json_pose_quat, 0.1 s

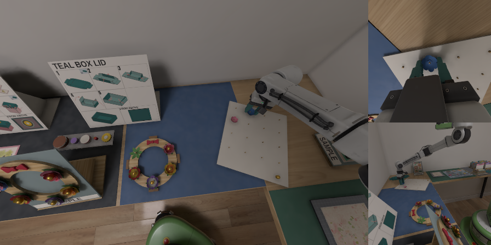R 938 69 23, 0 0 -100, 17 -99 0, 38. Base. Head 29 66. Camera 495 224 575, 36 20 -91, 48 -88 0
{"arm": {"position": [0.938, 0.069, 0.023], "rotation": [0.002, -0.996, -0.084, -0.001], "gripper": 0.038}, "base": [0.000, 0.000, 0.000], "head": [0.498, 1.148]}

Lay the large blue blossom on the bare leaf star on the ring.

{"arm": {"position": [0.938, 0.069, 0.027], "gripper": 0.037}}
